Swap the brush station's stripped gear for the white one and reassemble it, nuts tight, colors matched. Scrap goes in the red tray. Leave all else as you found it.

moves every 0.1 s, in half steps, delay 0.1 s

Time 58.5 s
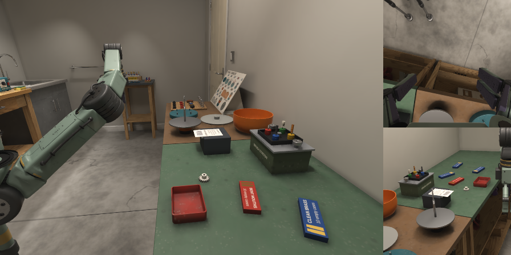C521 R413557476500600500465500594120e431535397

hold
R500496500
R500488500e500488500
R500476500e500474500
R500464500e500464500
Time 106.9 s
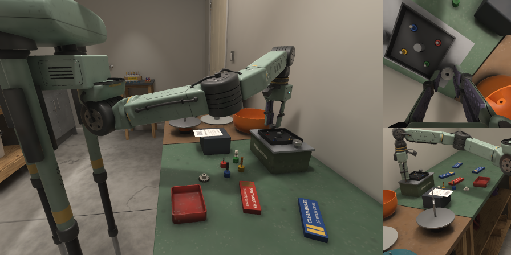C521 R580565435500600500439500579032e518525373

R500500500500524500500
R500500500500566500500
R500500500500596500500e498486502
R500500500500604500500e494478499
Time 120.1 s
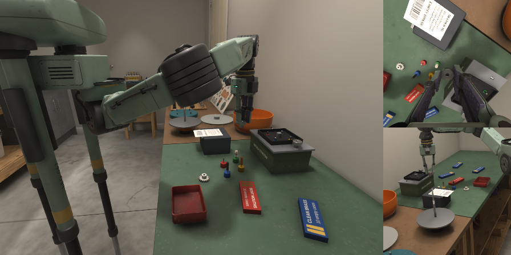C521 R542557420501600500585499553025e500511344

R404524464500588502500e437492442
R404528464502590502500e448520443
R414540467502592502500e450520449
R424558470500594502500e459530454
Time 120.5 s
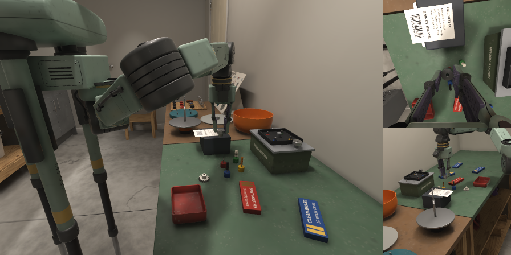C521 R522563412501600500599499490025e487510331

R445576478500582502500e474534467
R468588487500566502500e488528479
R485584494500540502500
R494566499500514500500
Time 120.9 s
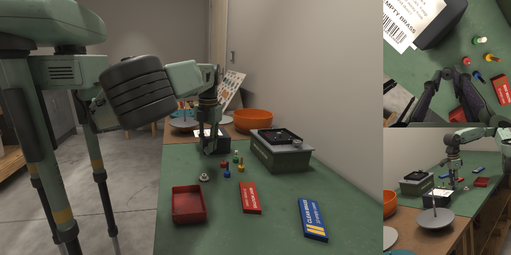C521 R512580408500600500579500439025e480515324

R498544500
R498528502500500500510
R500514500
hold
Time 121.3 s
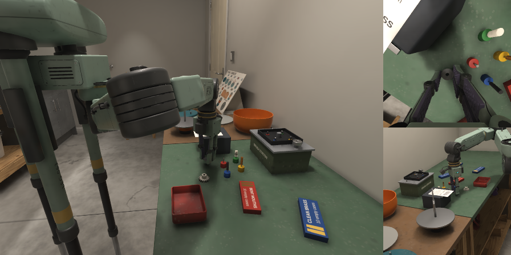C521 R511589408500600500577500437029e482519323

hold
hold
hold
R500474500500512500500
R504450500500530500500
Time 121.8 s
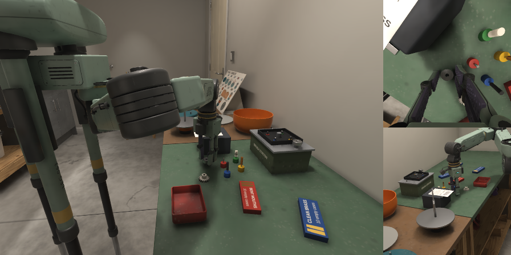C521 R511588408500600500577500436036e482519323

R528436495500560500503e489464507
R555434490500588500500e503480510
R579442487500602500500e519500512
R593454484500604500500e528500519
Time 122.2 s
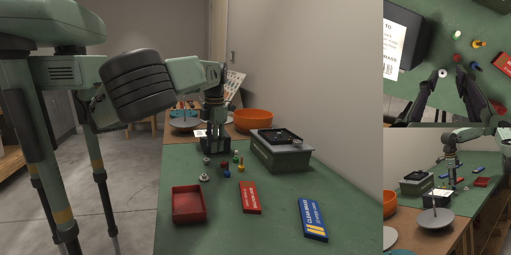C521 R520574407500600500536500407039e480513325

R597460481500602500500e527490525
R601460481500604498500e531494527
R601462481498604498500e532486533
R601466481498604500500e531472541
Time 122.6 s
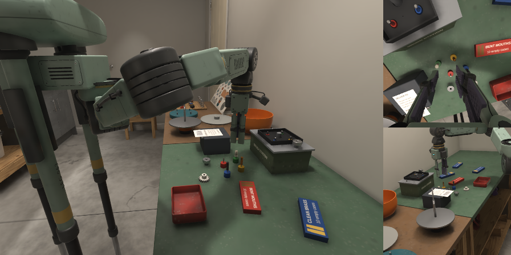C521 R538566403500600500470500405039e486513329

R603468483500604498500e539492540
R603474483500602498500e543502542
R606480480500604498500e544492552
R605482481498602498500e541486558
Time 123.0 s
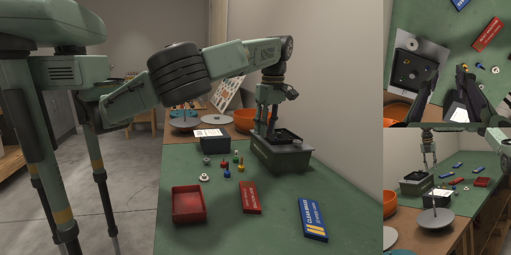C521 R562559399499600501408499461039e495510338

R597482481498596498500
R587486484498584498500
R561496489498560498500
R536508494498536496500
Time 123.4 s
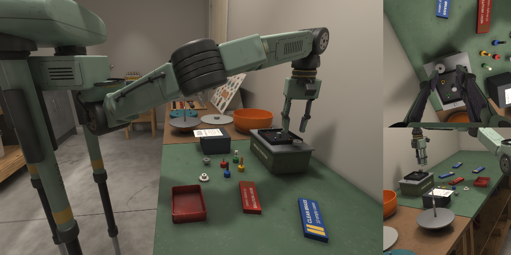C521 R582555396499600500403499526039e503508351

R516510496500516496500
R506508497500504498500
R500504500
hold
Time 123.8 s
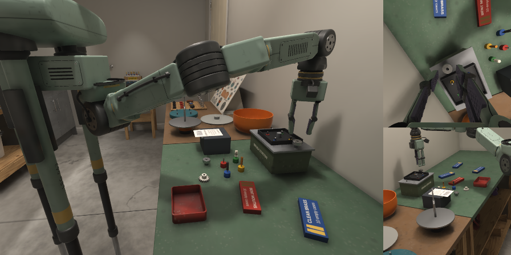C521 R585557395500600500407500536039e505509354

hold
hold
hold
R500502500500508500500
R500504500500516500500
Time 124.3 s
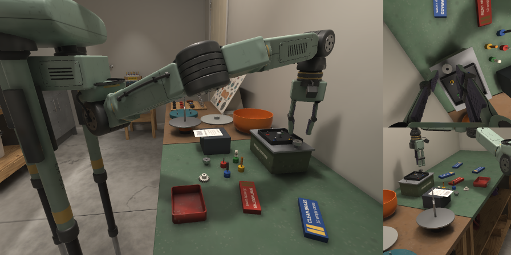C521 R585557395500600500407500537039e505509354

R500506500500526500500
R500508500500534500500
R500508500500536500500
R500510500500534500500
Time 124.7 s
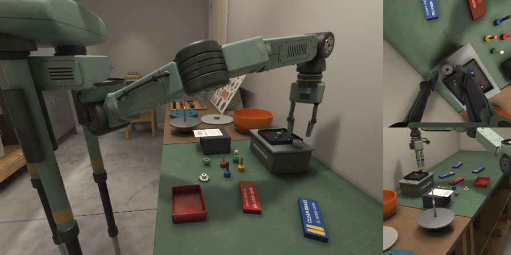C521 R585558395500600500415500552039e505509354

R500512500500528500500
R500516500500520500500
R500524500500510500500
R500530500
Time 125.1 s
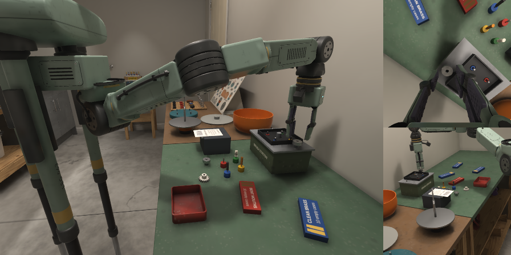C521 R585561395500600500428500569039e505509354

R500522500
R500508500
hold
R500500500500500500461
hold
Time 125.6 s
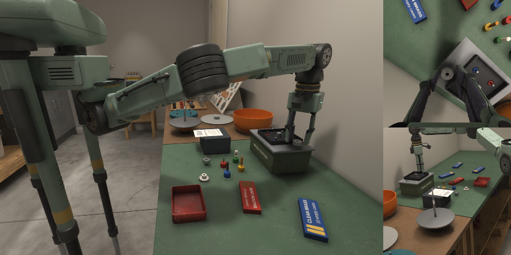C521 R585565395500600500428500570039e505510353

R500500500
hold
hold
hold
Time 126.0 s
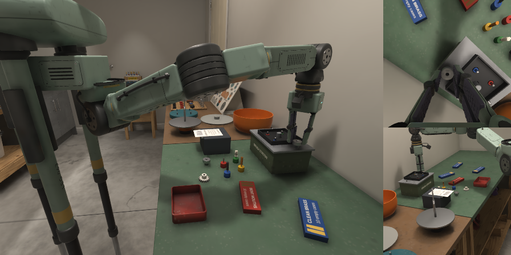C521 R585565395500600500428500570027e505510353

hold
hold
hold
hold
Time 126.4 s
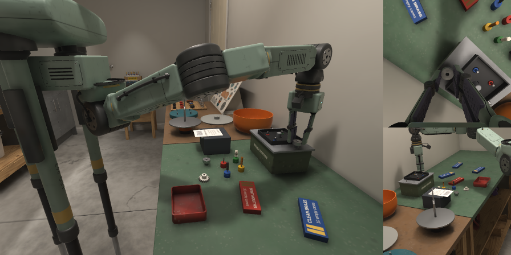C521 R585565395500600500428500570026e505510353

R500500500500456500500
R500500500500414500500
R500500500500396500500
R500500500500394500500
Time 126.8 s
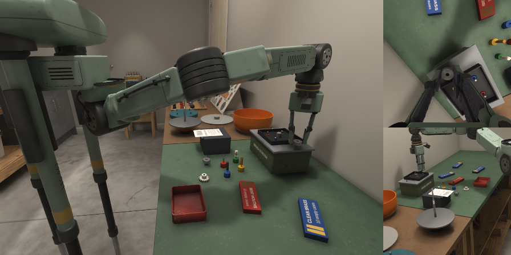C521 R585565395500600500407500536025e506512352

R500500500500394500500
R500500500500394500500
R500500500500396500500
R500500500500394500500
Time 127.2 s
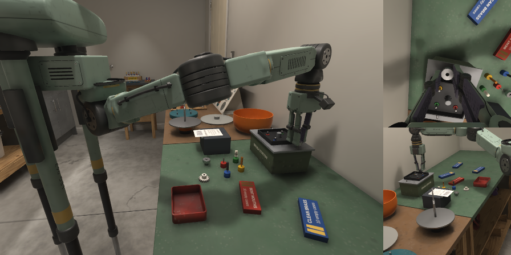C521 R585565395500600500408500461025e506515351

R500500500500392500500
R500500500500394500500
R502500500500396500500
R502500500500396500500
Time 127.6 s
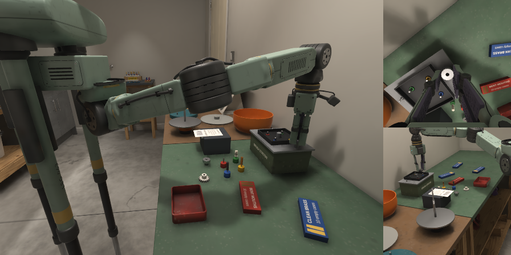C521 R585565395500600500462500407025e507518351

R502500500500394500500
R502500500500394500500
R502500500500396500500
R502500500500392500500
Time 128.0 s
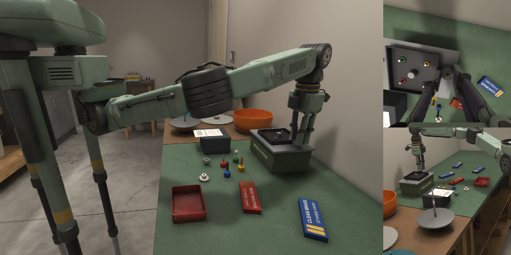C521 R584565395500600500537500407025e508520351

R502500500500392500500
R502500500500396498500
R502500500502396500500
R502500500502394500500
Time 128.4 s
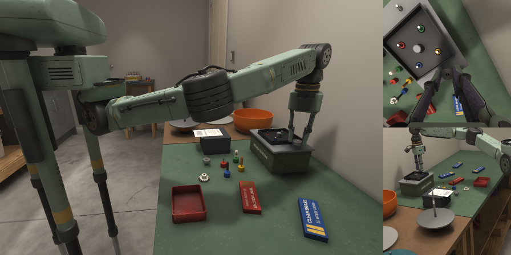C521 R584565395500600500592500461025e508522351

R502500500500394500500
R502500502500394498500
R502500502500394500500
R502500502502396500500
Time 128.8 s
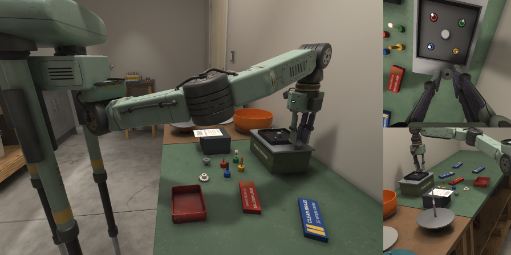C521 R584565395500600500596500528025e509523350

R502500502502394500500e500498500
R502500502500392500500e496488500
R502500502500394498500
R502500502502396500500
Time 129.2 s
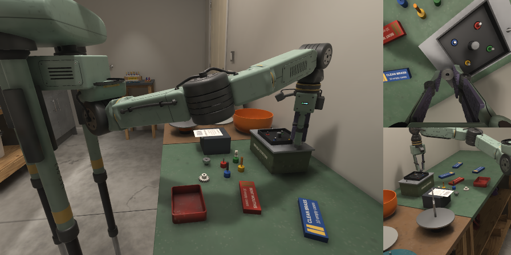C521 R585565395500600500540500592025e509523351

R502500502502394500500
R500500502502400500500
R500500502502438500500
hold
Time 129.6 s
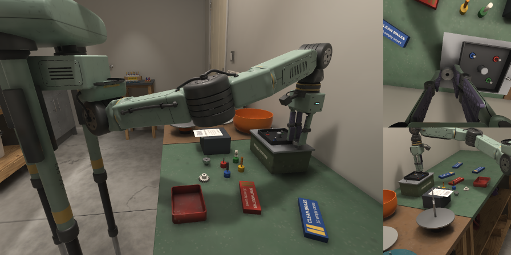C521 R585565395500600500476500597025e509524351

hold
hold
R500502502500500500510
R500502502500500500509
hold
R500502502502500500500
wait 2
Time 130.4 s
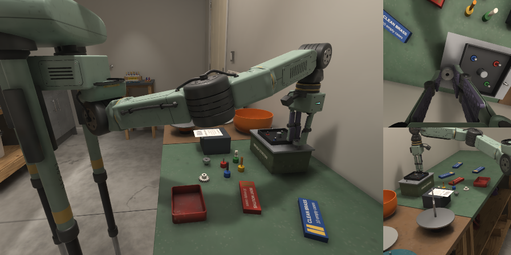C521 R585565395500600500466500594025e509524351

hold
hold
R500498498500524500500
R500498498500564500500
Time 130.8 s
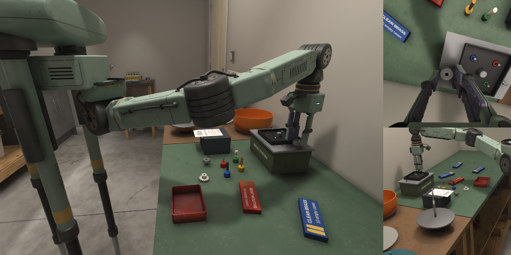C521 R585565395500600500468500595034e509524351

R500500500500596500500
R500500500500604500500
R500500500500606500500
R500500500500606500500
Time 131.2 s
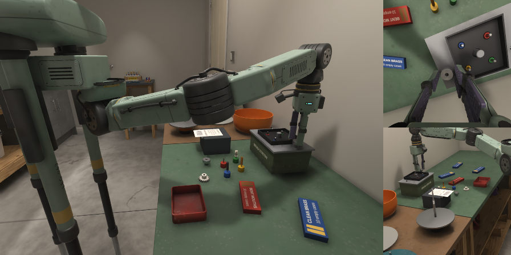C521 R585565395500600500535500594034e509523350

R500500500500606500500
R500500500500608500500
R500500500500608500500
R500500500500608500500
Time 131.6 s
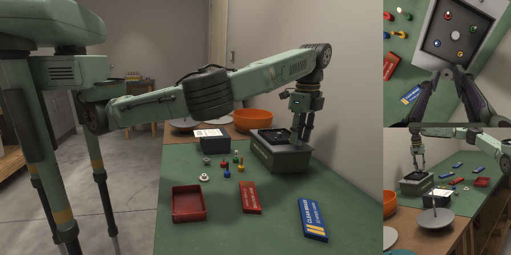C521 R585565395500600500591500542034e508521351

R500500500500606500500
R500500500500606500500
R500498500500606500500
R500500500500606500500
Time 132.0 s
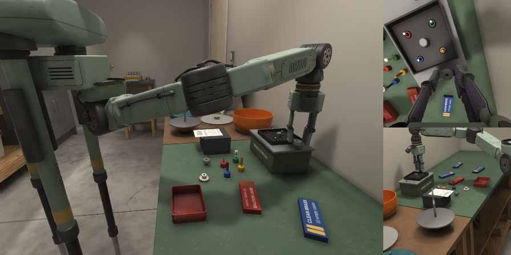C521 R585565395500600500594500466034e508519351

R500500500500608500500
R500500500500608500500
R500500500500606500500
R500500500500604498500
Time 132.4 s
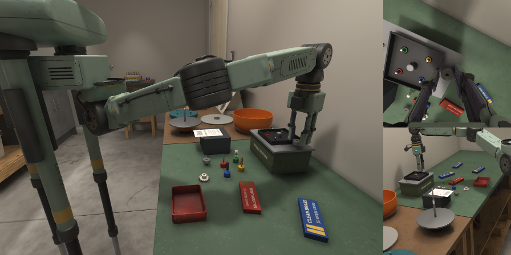C521 R585565395500600500542500409034e507516351

R500500500500606498500
R500498500500608500500
R500500500500606500500
R500500502500606500500
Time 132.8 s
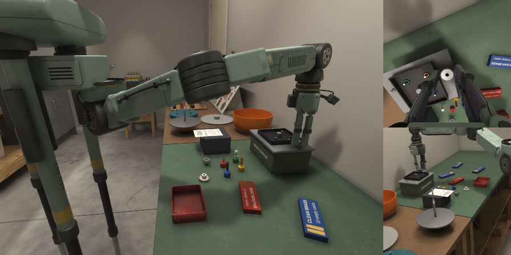C521 R585565395500600500465500406034e506513352

R500500500500606500500
R500500500500608500500e498494502
R500500498500606500500e500506496
R500500500500606500500
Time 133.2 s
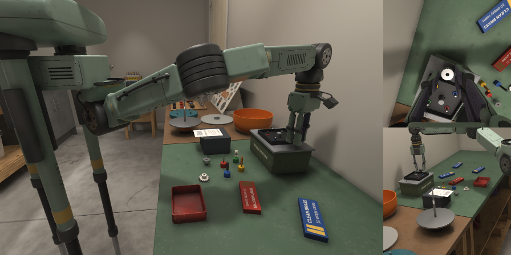C521 R585565395500600500409500458034e505510353

R500500500500606500500
R500498502500606500500
R500498500500584500500
R500500498500540500500
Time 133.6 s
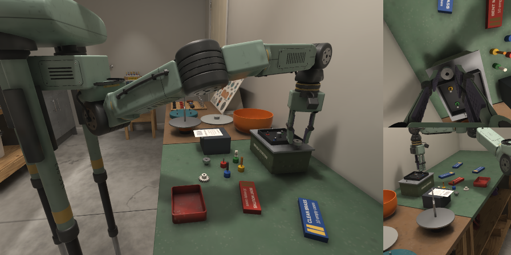C521 R585565395500600500406500533034e505509353

R500500500
hold
R500500500500500500484
hold
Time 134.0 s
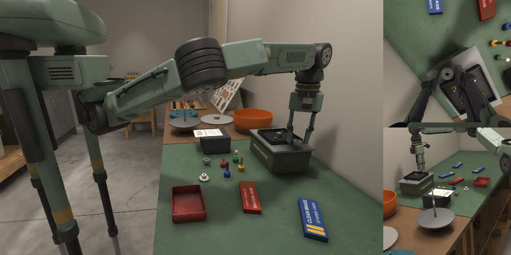C521 R585565395500600500410500543034e505508354

hold
hold
hold
hold
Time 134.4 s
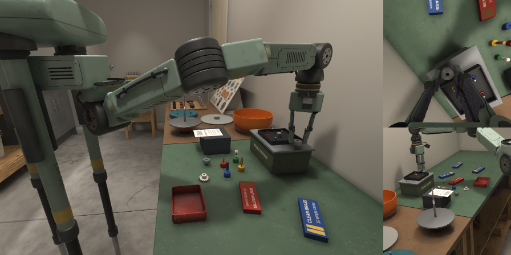C521 R585565395500600500410500543026e505508354

hold
R500500500500500500490
R500500500500476500500
R500500500500434500500
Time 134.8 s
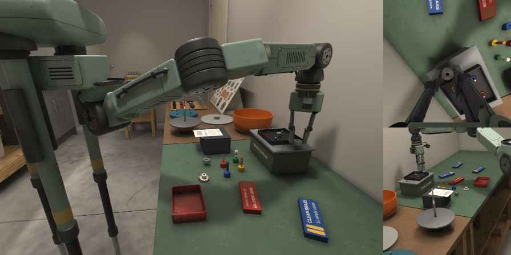C521 R585565395500600500409500541026e505508354

R500500500500404500500
R500500500500392500500
R500500500500392500500
R500500500500394500500
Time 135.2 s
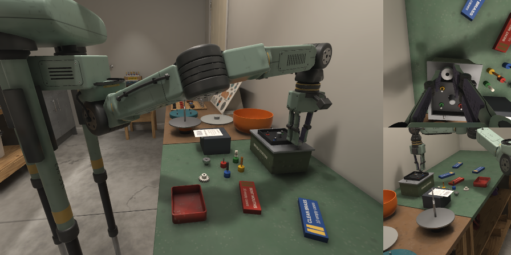C521 R585565395500600500401500483025e505511353

R500500500500392500500
R500500500500394500500
R500500500500390500500
R502500500500390500500
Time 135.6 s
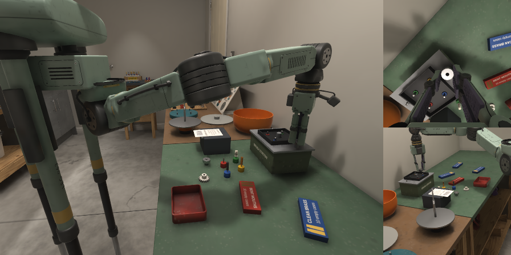C521 R585565395500600500442500419025e506514352

R502502500500394500500
R502502500500394500500
R502502500500392500500
R502502500500390500500
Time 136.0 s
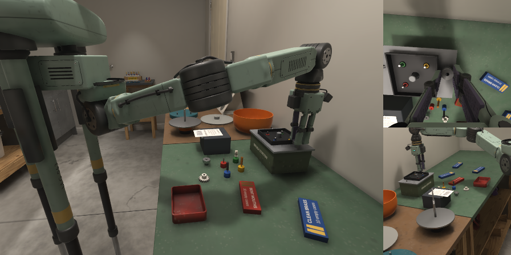C521 R584565395500600500517500402025e507517351

R502502500502390500500
R502502500502390500500
R502502500500392500500
R502502502500394500500
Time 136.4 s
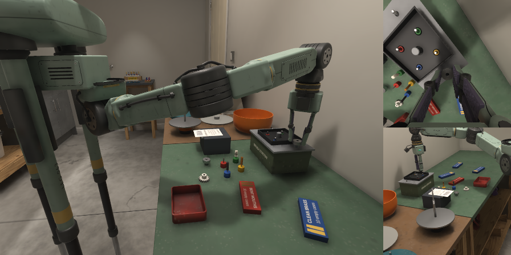C521 R584565395500600500588500453025e508520351

R502502502502394500500
R502502502502390500500
R502502502500392500500
R502502502500392500500
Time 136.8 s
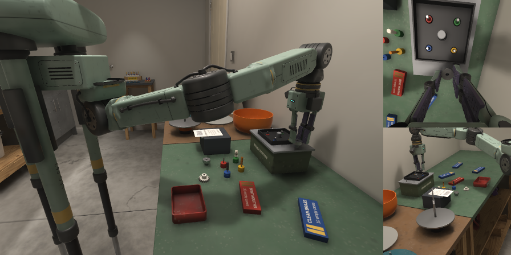C521 R584565395500600500596500529025e508522351

R502502502502392500500
R502502502502392500500
R502502502500390500500
R500502502500390500500
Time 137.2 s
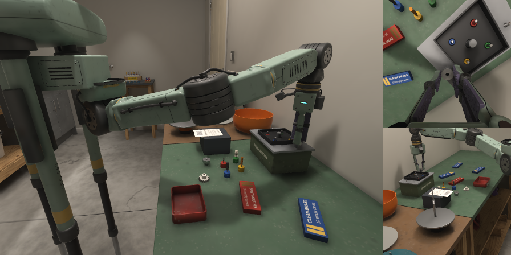C521 R585565395500600500546501589025e509523351

R500502502502392500500
R500502502502392500500
R500502502502416500500
R500502502502458500500
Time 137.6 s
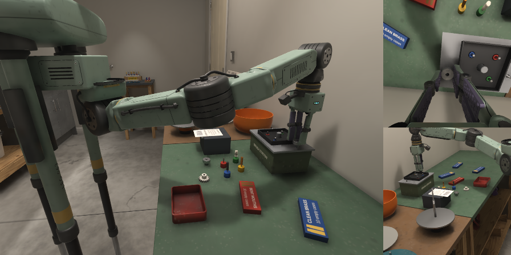C521 R585565395500600500479500598025e509525351

hold
hold
R500502502500500500510
R500502502500500500508
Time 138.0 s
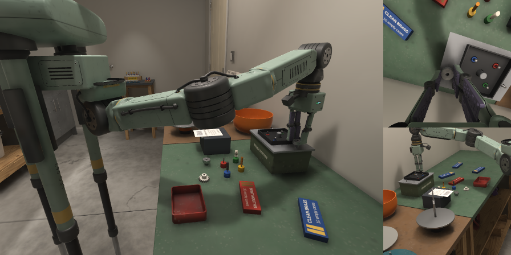C521 R585565395500600500461500592025e509525350

hold
hold
R500500500502508500500
R500500500500544500500
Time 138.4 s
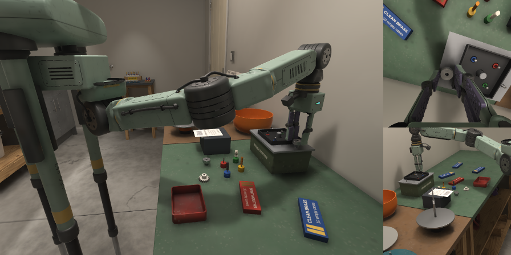C521 R585565395500600500462500592034e509525351

R500500500500582500500
R500500500500602500500
R500500498500608500500
R500498498500608500500
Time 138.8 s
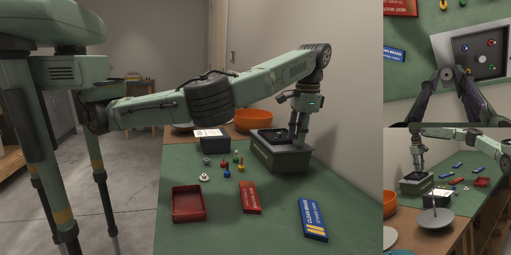C521 R585565396500600500520500598033e509524351

R500500500500606500500
R500500500500608500500
R500500500500606500500
R500500500500606500500
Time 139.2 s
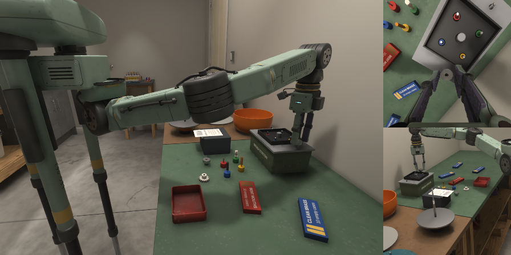C521 R585565395500600500583500555033e509522351

R500500500500608500500e500500500
R500500500500606500500
R500500500500608500500
R500498500500606500500
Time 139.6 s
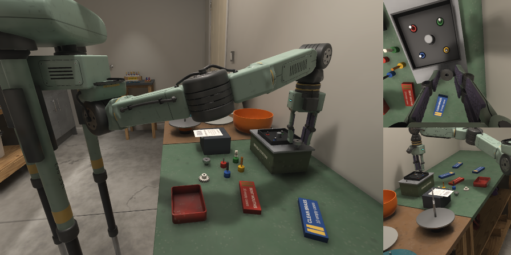C521 R585565395500600500598500480033e508522351

R500498500500606498500
R500500500500606498500
R500500500500604500500
R500500500500604500500
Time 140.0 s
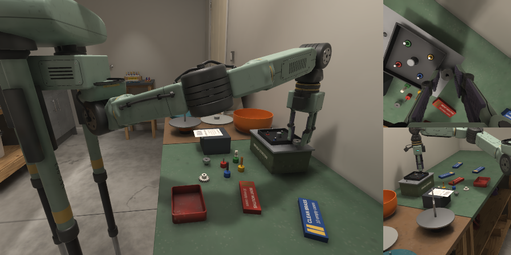C521 R585565395500600500555500417033e508519351

R500500500500608500500
R500500500502606500500
R500500500500608500500
R500500500500606500500
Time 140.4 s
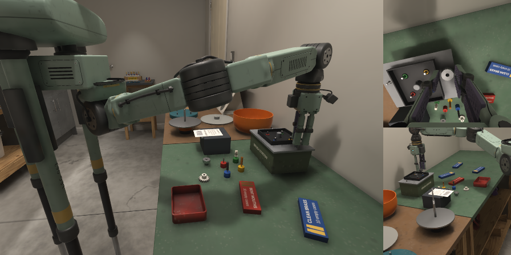C521 R585565395500600500480500402033e507517351

R500500502500606500500
R500500500500608500500
R500500500500606500500
R500500500500608500500
